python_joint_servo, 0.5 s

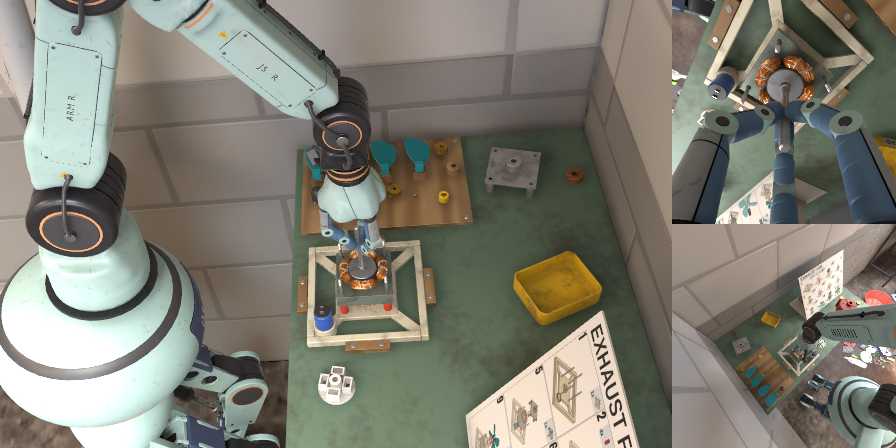R joints 11 8 129 2 36 -5, 337 -69 132, 0 -1 -100, 99 -14 0, 2, tips 0 -8 146, 8 5 146, -8 5 146. Torso joints 275. Base. Camera 215 -779 1035, 8 64 -77, 96 -25 -10
arm.servo_j([0.191, 0.136, 2.248, 0.032, 0.621, -0.079])
arm.gripper.move(0.002)
arm.move_thumb(0.000, -0.008, 0.146)
arm.move_index(0.008, 0.005, 0.146)
arm.move_middle(-0.008, 0.005, 0.146)
torso.move(0.275)
base.move(0.000, 0.000, 0.000)

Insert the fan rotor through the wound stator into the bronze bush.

arm.servo_j([0.196, 0.136, 2.248, 0.034, 0.620, -0.085])
arm.gripper.move(0.000)
arm.move_thumb(0.000, 0.002, 0.140)
arm.move_index(-0.006, -0.002, 0.137)
arm.move_middle(0.007, -0.003, 0.136)
base.move(0.000, 0.000, -0.001)
